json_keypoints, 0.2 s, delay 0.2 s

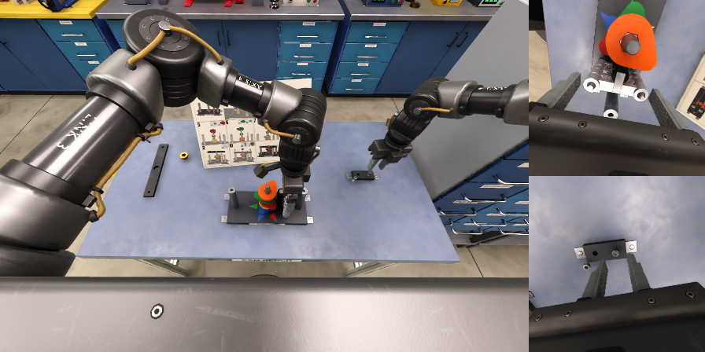R 549 -403 920, 0 0 -100, 9 -100 0, 31. L 413 -72 981, 0 0 -100, 100 -2 0, 106. Base. Head 0 57. Camera 120 0 1522, 54 0 -84, 0 -100 0
{"right": {"points": [549.0, -403.0, 1040.4, 547.0, -377.5, 920.3, 551.5, -428.7, 920.4]}, "left": {"points": [413.1, -71.5, 1101.2, 475.9, -72.7, 981.1, 350.0, -70.7, 981.2]}, "base": [0.0, 0.0, 0.000], "head": [0.002, 1.000]}

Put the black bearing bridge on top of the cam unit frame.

{"right": {"points": [549.0, -402.9, 1040.4, 547.1, -377.4, 920.3, 551.5, -428.7, 920.4]}, "left": {"points": [417.7, -57.7, 1129.1, 480.4, -62.2, 1009.1, 354.7, -53.7, 1009.2]}, "base": [-0.1, 0.0, 0.000]}
